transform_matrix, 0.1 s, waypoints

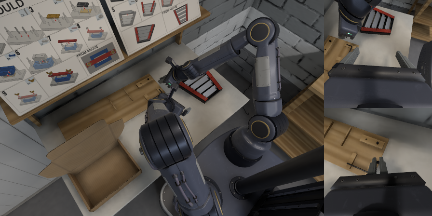R 584 -154 891, 61 21 -76, 33 -95 1, 8. L 399 -74 978, 9 -70 -71, -99 -12 0, 110. Base. Camera 146 322 1755, 32 -36 -88, -70 -71 4
right matrix: 0.721 0.325 0.612 0.584 0.252 -0.946 0.206 -0.154 0.645 0.006 -0.764 0.891; gripper: 0.008
left matrix: 0.088 -0.992 0.085 0.399 -0.701 -0.122 -0.702 -0.074 0.707 0.002 -0.707 0.978; gripper: 0.110
base: 0.000 0.000 0.000

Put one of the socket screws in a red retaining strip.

right matrix: 0.656 0.523 0.545 0.542 0.401 -0.852 0.336 -0.183 0.640 -0.002 -0.768 0.891; gripper: 0.000
left matrix: 0.088 -0.992 0.086 0.399 -0.701 -0.123 -0.702 -0.074 0.707 0.002 -0.707 0.978
base: 0.000 0.001 -0.001
